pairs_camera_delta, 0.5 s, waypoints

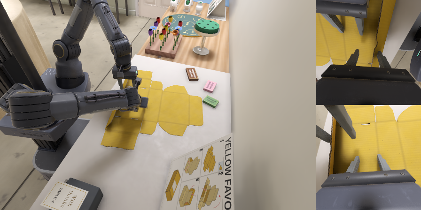R -98 -7 913, 3 8 100, 99 13 -4, 54. L -152 -88 924, 2 69 73, -99 -7 9, 55. Base. Camera 686, 6 -68 -73

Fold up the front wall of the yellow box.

R: position x=-2 y=+4 z=+6 rotation rx=-0.4 ry=-0.7 rz=-0.2 grip=+1 | L: position x=+11 y=+9 z=+8 rotation rx=+0.1 ry=+0.4 rz=-0.4 grip=-1 | base forward=+0 left=+0 turn_left=+0.0
